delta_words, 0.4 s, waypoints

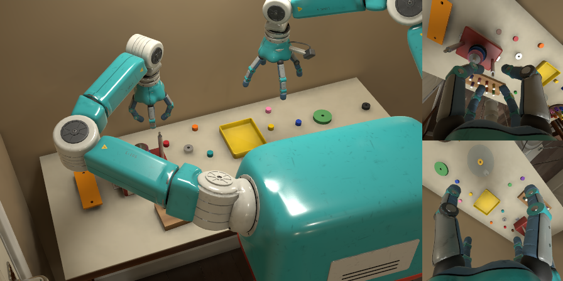R 155 925 1142, 0 100 0, -96 0 -28, 126, tips 0 -73 123, 72 0 123, 0 72 123, -72 0 123. L -158 1021 1098, 1 100 0, -13 0 99, 44, tips 0 29 123, 28 0 123, 0 -28 123, -29 0 123. Base. Camera 1230, 0 71 70, 100 0 0

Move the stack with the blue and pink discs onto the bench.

R right 0 tipaway 0 L left 34 down 56 near 29 cw 27 open 19t500508500i510500500m500490500r491500500 B500500500
